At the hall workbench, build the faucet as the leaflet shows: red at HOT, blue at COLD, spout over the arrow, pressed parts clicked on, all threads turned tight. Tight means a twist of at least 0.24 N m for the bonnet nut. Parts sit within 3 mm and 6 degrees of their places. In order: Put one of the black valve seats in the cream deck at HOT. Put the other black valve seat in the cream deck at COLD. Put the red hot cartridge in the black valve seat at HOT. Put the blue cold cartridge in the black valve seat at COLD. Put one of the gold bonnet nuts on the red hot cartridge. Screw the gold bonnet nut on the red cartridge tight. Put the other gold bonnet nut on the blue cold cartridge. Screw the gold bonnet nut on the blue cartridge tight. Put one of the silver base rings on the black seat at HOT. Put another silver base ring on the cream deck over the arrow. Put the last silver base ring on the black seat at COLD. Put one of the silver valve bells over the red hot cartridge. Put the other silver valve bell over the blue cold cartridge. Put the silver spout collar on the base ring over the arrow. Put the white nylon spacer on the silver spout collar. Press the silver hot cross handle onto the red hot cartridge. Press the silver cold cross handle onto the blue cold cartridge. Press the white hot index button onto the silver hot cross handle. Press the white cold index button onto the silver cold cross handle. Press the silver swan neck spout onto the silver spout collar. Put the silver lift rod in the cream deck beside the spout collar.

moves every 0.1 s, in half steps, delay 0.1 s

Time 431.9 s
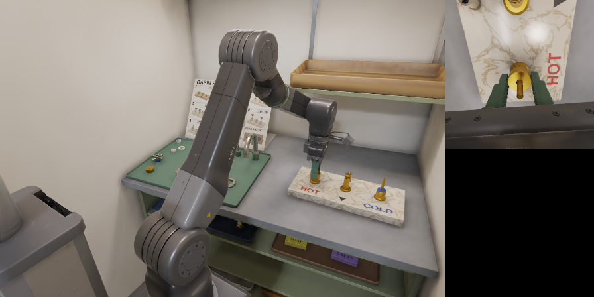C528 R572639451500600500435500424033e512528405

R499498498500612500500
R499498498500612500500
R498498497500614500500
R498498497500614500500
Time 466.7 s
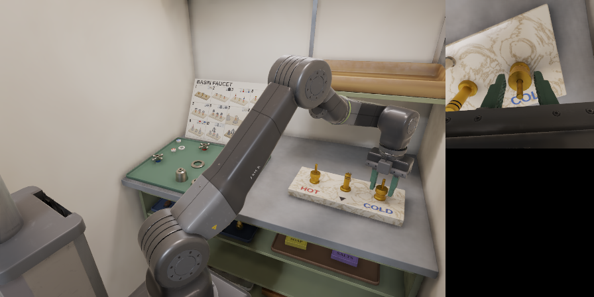C528 R616640425500600500569500428042e537541395

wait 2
R497498499500454500500
R497498499500406500500
R497498499500390500500
R497498499502390499500
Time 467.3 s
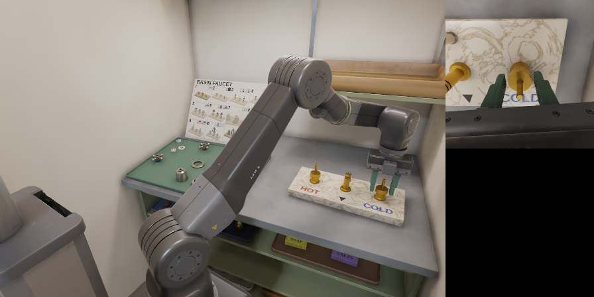C528 R616640425500600500597500475042e537541395

R497498499502388499500
R497496499500388500500
R497498499500390500500
R497498499500390500500
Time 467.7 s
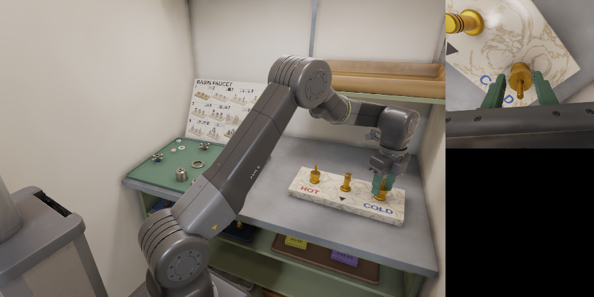C528 R616640425500600500583500555042e537541395

R497498499500388500500
R498498501499388498500
R498498501500390500500
R497498499500390500500
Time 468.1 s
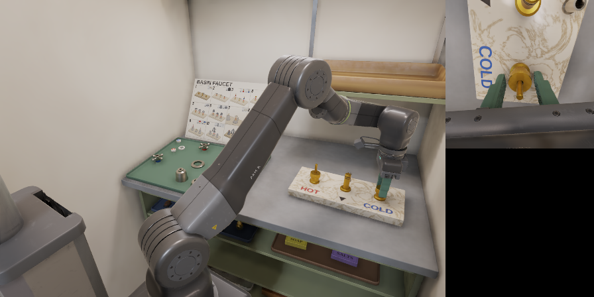C528 R616639425500600500515500599042e537541396

R497498499500388500500
R497498499500388500500
R497498499500390500500
R497498499500390500500
